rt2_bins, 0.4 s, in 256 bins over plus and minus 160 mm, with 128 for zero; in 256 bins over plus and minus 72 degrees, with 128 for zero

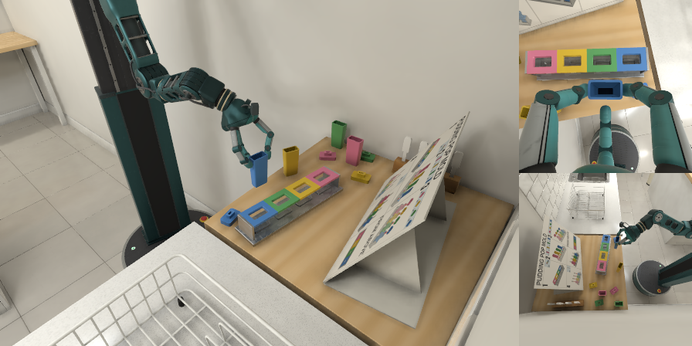R 630 158 1048, 51 6 -86, -33 -91 -26, 40, tips 0 -33 152, 28 16 152, -17 10 148. Base. Camera 1302 -195 1549, -71 39 -59, 51 86 -5

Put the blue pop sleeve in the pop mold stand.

0 174 97 133 128 128 129 211 128 128 128 128 128 128 128 128 128 128 128 128
